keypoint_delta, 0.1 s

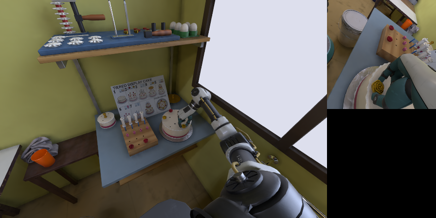R 127 580 519, 0 100 0, -96 0 -30, 13, tips 16 26 124, 16 64 125, 6 45 62, -10 43 56, -22 41 51. Base. Head -32 40. Camera 699, 0 65 76, 100 0 0

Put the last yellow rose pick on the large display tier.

R500500500487500496512500504t501509498i500492498m500500500r500500500l501500500 B500500500
